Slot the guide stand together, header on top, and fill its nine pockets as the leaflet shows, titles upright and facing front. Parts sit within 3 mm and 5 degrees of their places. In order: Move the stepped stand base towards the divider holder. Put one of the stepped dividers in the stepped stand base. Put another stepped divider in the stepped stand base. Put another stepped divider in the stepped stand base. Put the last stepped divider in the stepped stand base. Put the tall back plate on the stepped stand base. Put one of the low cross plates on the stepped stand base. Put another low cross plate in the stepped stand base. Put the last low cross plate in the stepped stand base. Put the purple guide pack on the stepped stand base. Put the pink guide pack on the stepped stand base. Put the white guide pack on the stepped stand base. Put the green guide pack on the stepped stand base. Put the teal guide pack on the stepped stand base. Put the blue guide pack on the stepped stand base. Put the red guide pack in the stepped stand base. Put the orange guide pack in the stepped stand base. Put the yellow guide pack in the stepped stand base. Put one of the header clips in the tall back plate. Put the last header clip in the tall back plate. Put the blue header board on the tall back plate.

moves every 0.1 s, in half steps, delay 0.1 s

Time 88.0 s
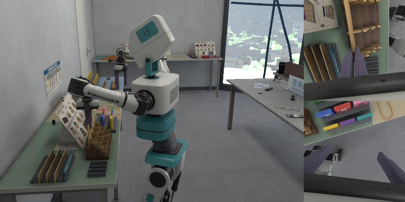C518 R439638760500600500534500594128e512587768 L401671641500600500600500508004e409586569

hold
hold
L500500500
L500500500500500500500
hold
hold
L500500500500500500518
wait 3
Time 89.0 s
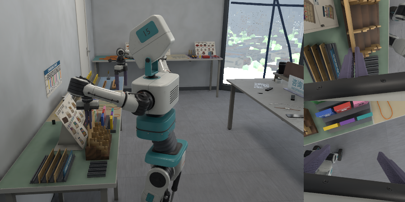C518 R439638760500600500534500594128e512587768 L401671641500600500600500508004e409586569

hold
hold
L500494500
L500476500502500499500
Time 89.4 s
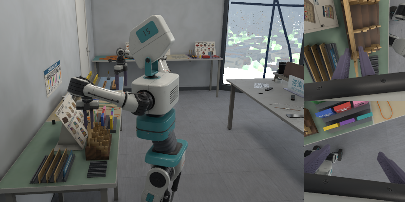C518 R439638760500600500534500594128e512587768 L401671641500600500600500508022e409586569

L498454497
L494430492
L483428478
L460460452e515490458
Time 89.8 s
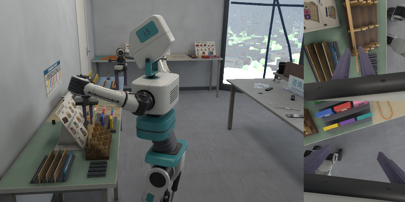C518 R439638760500600500534500594128e512587768 L400661641500600501600499508022e411583567

L441494431e511508449
L434514424e509522446
L434524424e508526451
L436528425498500501500e507526457
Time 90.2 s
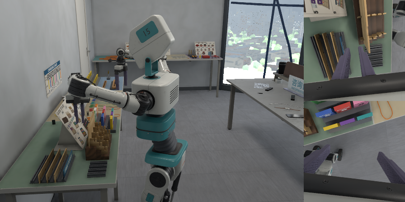C518 R439638760500600500534500594128e512587768 L389657627501600501600499508022e413584556

L436530425e507526461
L438530426e508526466
L436532428e507524471
L436532428e504522478
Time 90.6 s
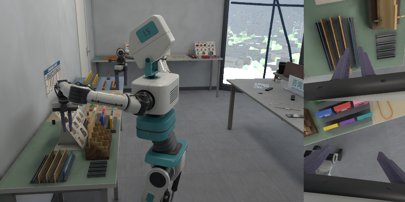C518 R439638760500600500534500594128e512587768 L375664611501600501600499508022e415590547

L438534426e504524481
L439540428e501524487
L441544431e497522495
L443550435
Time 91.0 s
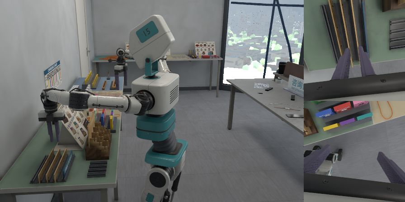C518 R439638760500600500534500594128e512587768 L362672594501600501600499508022e416595543

L448560441
L455570448
L467574462
L481564479
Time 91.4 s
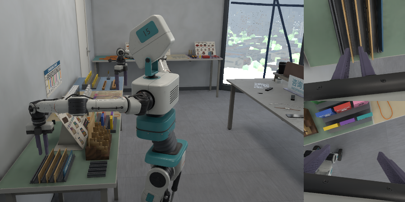C518 R439638760500600500534500594128e512587768 L350685581501600501600499508022e414602544

L490548492
L496532498
L498518501
L501508502
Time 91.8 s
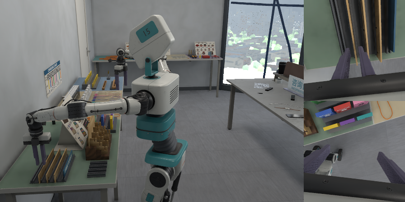C518 R439638760500600500534500594128e512587768 L348696577501600500600499508022e412608546

L501502502
L500500500
hold
L500506500
L500522500498500501500e496500508
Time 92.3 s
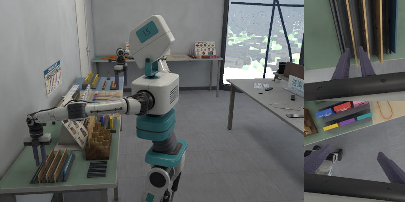C518 R439638760500600500534500594128e512587768 L348697578500600500600500508022e412608546

L500538500
L500546500
L502544499
L500530500
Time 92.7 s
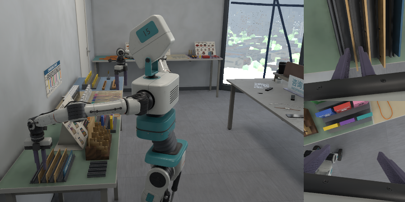C518 R439638760500600500534500594128e512587768 L348704578500600500600500508022e411610547

L500516500
hold
hold
L500500500500500500478
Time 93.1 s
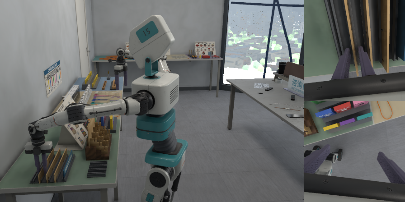C518 R439638760500600500534500594128e512587768 L348709577500600500600500508022e411613548

hold
hold
hold
hold
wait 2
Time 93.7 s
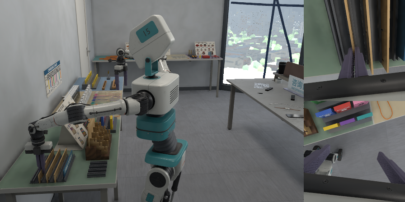C518 R439638760500600500534500594128e512587768 L348709577500600500600500508004e411613548

hold
L500478500
L500454500
L498424501
L500406500e509454489
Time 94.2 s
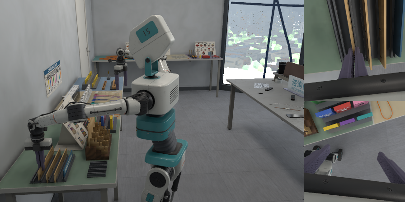C518 R439638760500600500534500594128e512587768 L348702577500600500600500508004e411611547

L501396502
L505396504
L509396506
L510396510
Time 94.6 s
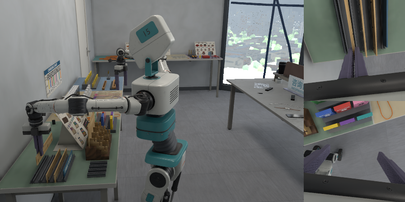C518 R439638760500600500534500594128e512587768 L348679578499600500600501508004e414601544

L513398515e508460502
L518400519e507454507
L524402525
L531406532
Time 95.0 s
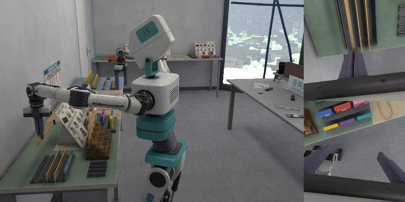C518 R439638760500600500534500594128e512587768 L352656582499600500600501508004e416592544

L539412539
L544418547
L552430554e509464513
L559440561e509464516
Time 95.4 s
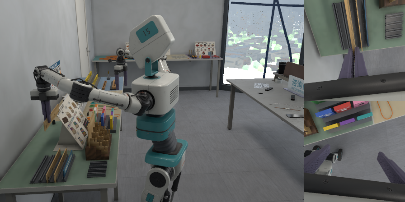C518 R439638760500600500534500594128e512587768 L361637591499600500600501508004e418585545

L565454567e506470515
L567466570e504474517
L570474574e502476521
L572482574e503476525
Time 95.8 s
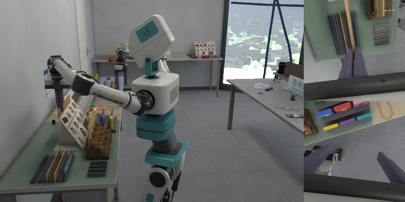C518 R439638760500600500534500594128e512587768 L375628606499600499600501508004e420578548

L574490576e500478529
L571496575e498480533
L570512574e497482534
L569528572
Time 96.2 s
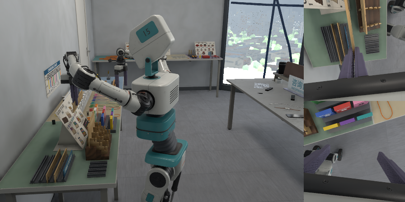C518 R439638760500600500534500594128e512587768 L390626623499600499600501508004e420572555

L563548564
L554568555
L542582544e483514528
L531592535e483518524
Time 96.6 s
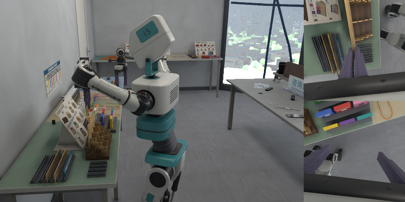C518 R439638760500600500534500594128e512587768 L404638637500600499600500508004e418572563

L521598524e479526519
L515600514e478532517
L508590509e480532514
L505574504e485528510
